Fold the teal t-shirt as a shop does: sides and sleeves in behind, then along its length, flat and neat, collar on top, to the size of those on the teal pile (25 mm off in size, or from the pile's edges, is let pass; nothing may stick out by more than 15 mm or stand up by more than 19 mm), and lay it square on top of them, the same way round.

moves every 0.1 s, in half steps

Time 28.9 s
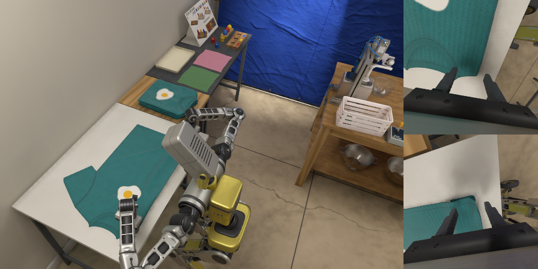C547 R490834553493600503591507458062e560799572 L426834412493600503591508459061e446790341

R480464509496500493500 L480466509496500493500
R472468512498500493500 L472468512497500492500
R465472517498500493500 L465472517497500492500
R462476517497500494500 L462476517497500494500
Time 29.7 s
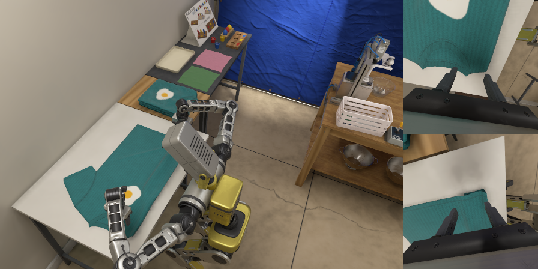C547 R481825557500600500591500458062e549789574 L417825416500600500591500458061e440780348

hold
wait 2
R503500500
hold
hold
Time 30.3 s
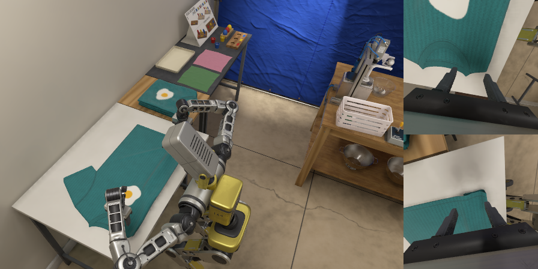C547 R482825557500600500591500458062e549789574 L417825416500600500591500459061e440780348

hold
hold
Re501492499 Le503492500
R500502500e503488500 L500502500e501488499
Re503486500 Le500488497
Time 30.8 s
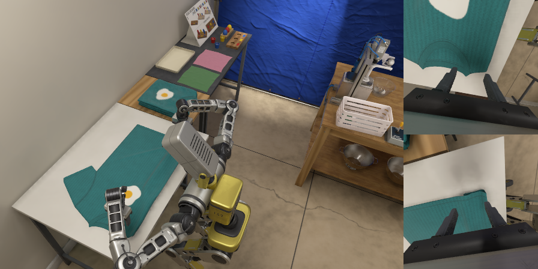C547 R482825557500600500591500458062e550788574 L417825416500600500591500458061e440779348

Re503484500 Le499486499
Re504482501 Le499482499
Re504478501 Le499476499
Re504474501 Le499474499
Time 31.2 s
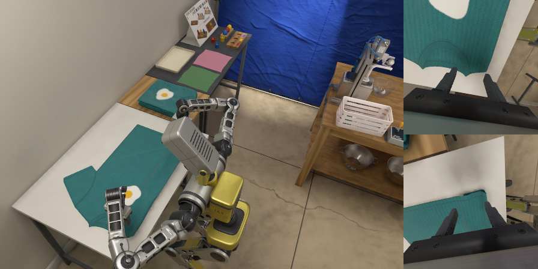C547 R482826557500600500591500458062e550784574 L417826416500600500591500459061e440775348

Re504472501 Le497472497
Re504470501 Le497470497
Re503468500 Le497470500
Re503468500 Le497472500
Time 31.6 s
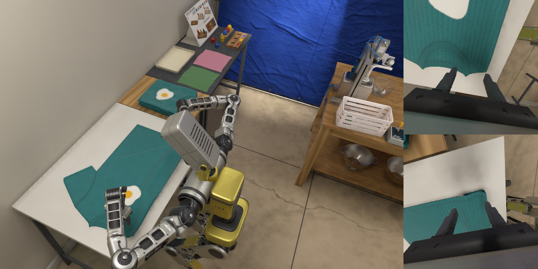C547 R482826557500600500591500458062e551777574 L417826416500600500591500458061e439769347

Re503468500 Le497470500
R500500500e501468501 Le497468500
Re500468500 Le496468502
Re500466500 Le496470502
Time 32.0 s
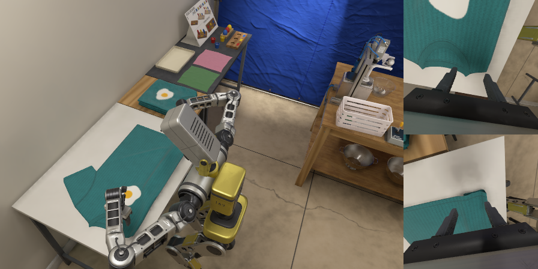C547 R482826557500600500591500458062e552770575 L417826416500600500591500459061e438762347

Re499470501 L500498500e496474502
R500498500e499476501 Le496478502
Re499480501 Le497480503
R500498500
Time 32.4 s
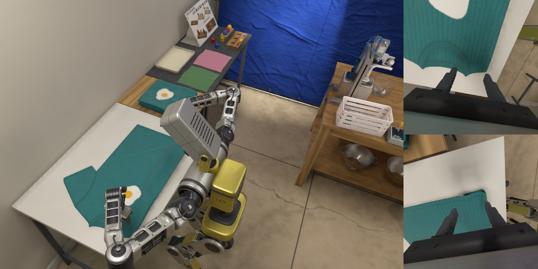C547 R482826557500600500591500458062e551765575 L417826416500600500591500459061e438757348

Re499490501 Le499492501
hold
hold
hold
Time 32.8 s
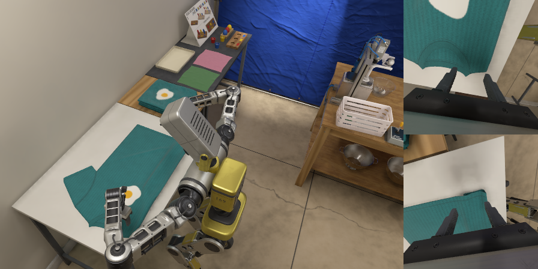C547 R482826557500600500591500458062e551763575 L417826416500600500591500458061e437756348

hold
R482498508 L483498509
R464500515 L465500517e479500522
R451502520 L453502524e473500529
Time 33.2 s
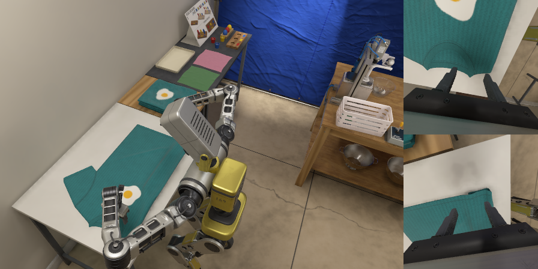C547 R477826559500600500591500458062e548762575 L412826418500600500591500459061e435756350

R447504522e448486506 L448502526e471494533
R441504525 L443502529e469488542
R436506528 L437506532e468490546
R432508529 L433510533e466494551
